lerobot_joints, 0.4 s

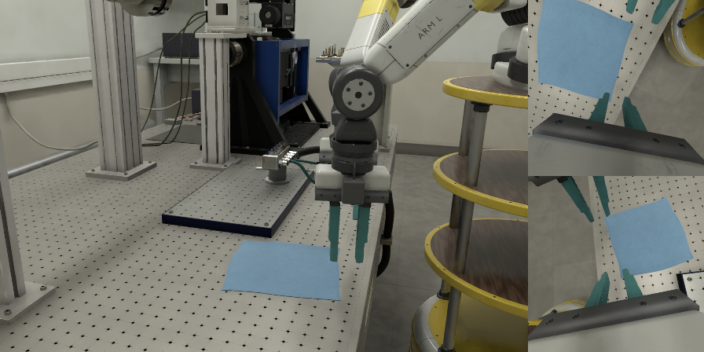R joints -34 84 27 68 -32 25 -30, 470 442 57, -5 40 -92, 100 8 -2, 30. L joints 75 65 37 86 -62 44 -87, 446 600 49, 0 0 -100, -98 -20 0, 30. Camera 371 1317 395, 28 -92 -29, -96 -29 1
{"right_j1.pos": -34.0, "right_j2.pos": 84.0, "right_j3.pos": 26.6, "right_j4.pos": 68.2, "right_j5.pos": -32.0, "right_j6.pos": 25.2, "right_j7.pos": -30.3, "right_grip.pos": 27, "left_j1.pos": 75.1, "left_j2.pos": 65.3, "left_j3.pos": 37.1, "left_j4.pos": 86.1, "left_j5.pos": -62.4, "left_j6.pos": 43.7, "left_j7.pos": -87.4, "left_grip.pos": 27}

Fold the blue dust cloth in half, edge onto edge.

{"right_j1.pos": -33.9, "right_j2.pos": 85.6, "right_j3.pos": 28.1, "right_j4.pos": 66.7, "right_j5.pos": -33.0, "right_j6.pos": 24.9, "right_j7.pos": -33.5, "right_grip.pos": 27, "left_j1.pos": 75.6, "left_j2.pos": 65.3, "left_j3.pos": 37.7, "left_j4.pos": 86.1, "left_j5.pos": -62.7, "left_j6.pos": 43.9, "left_j7.pos": -91.3, "left_grip.pos": 27}
